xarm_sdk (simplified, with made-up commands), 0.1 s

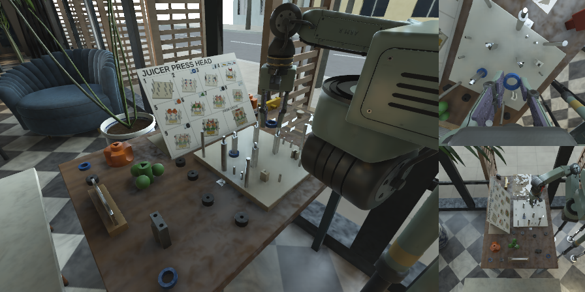R 485 -161 149, 0 0 -100, -86 -50 0, 31. Base. Camera 162 317 422, 64 -55 -54, -66 -75 -1
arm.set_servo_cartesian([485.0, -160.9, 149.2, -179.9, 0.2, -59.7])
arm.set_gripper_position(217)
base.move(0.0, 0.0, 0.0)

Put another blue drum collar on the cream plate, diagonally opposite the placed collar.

arm.set_servo_cartesian([480.2, -184.0, 138.2, -180.1, -0.1, -59.8])
arm.set_gripper_position(149)
